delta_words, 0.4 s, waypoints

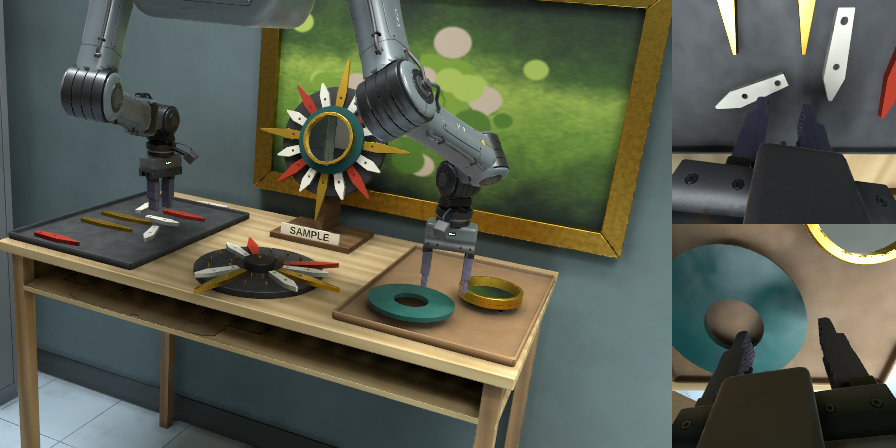R 252 481 1283, 0 100 0, 98 0 -21, 65. L -389 483 1675, 1 100 0, 56 0 83, 31. Base. Camera 1358, 2 28 96, 100 -9 0

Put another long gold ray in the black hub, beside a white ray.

R away 1 L left 108 down 18 away 70 ccw 11 B500500500
